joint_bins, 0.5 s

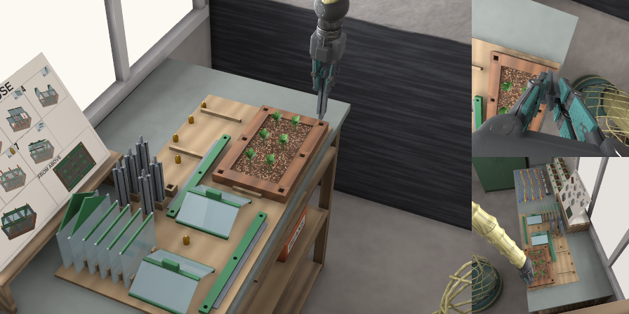R joints 155 21 -42 127 6 -21 66, 429 -592 176, 0 0 -100, -89 46 0, 21. Torso joints 635. Camera 701 896 1188, -2 -76 -65, -100 3 -1

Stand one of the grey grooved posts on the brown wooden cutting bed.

128 127 129 131 129 130 129 1 128
